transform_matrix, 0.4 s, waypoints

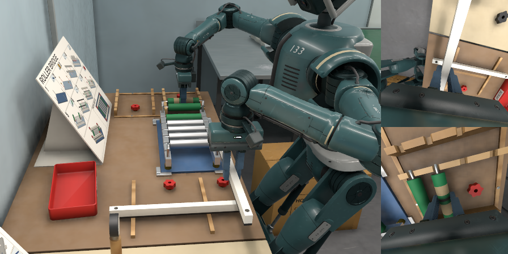R 398 -290 26, 1 0 -100, -1 -100 0, 27. L 357 370 132, 0 0 -100, 100 -1 0, 15. Base. Camera 557 1135 647, -12 -88 -45, -99 12 3
right matrix: 1.000 -0.011 0.006 0.398 -0.011 -1.000 0.000 -0.290 0.006 0.000 -1.000 0.026; gripper: 0.027
left matrix: 0.005 1.000 -0.003 0.357 1.000 -0.005 -0.001 0.370 -0.001 -0.003 -1.000 0.132; gripper: 0.015
base: 0.000 0.000 0.000

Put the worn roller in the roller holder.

right matrix: 1.000 -0.010 0.006 0.398 -0.010 -1.000 0.001 -0.290 0.006 -0.001 -1.000 0.026; gripper: 0.042
left matrix: 0.005 1.000 -0.003 0.357 1.000 -0.005 -0.002 0.370 -0.002 -0.003 -1.000 0.132; gripper: 0.000
